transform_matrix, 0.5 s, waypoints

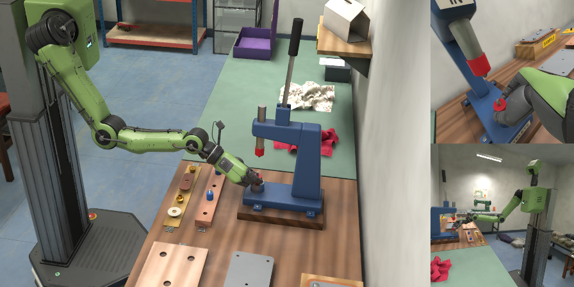R 730 -248 108, 63 43 -64, 56 -83 0, 13, tips 15 27 124, 16 64 125, 6 45 63, -10 43 56. Base. Camera 839 -1522 1053, -16 83 -54, 98 19 0
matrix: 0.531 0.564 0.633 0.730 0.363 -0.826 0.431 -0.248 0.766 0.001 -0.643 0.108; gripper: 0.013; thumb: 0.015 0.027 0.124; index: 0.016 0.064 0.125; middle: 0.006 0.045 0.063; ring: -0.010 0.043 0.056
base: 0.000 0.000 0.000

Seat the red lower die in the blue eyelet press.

matrix: 0.522 0.564 0.639 0.730 0.362 -0.826 0.433 -0.248 0.772 0.005 -0.635 0.103; gripper: 0.000; thumb: 0.017 0.040 0.121; index: 0.017 0.052 0.122
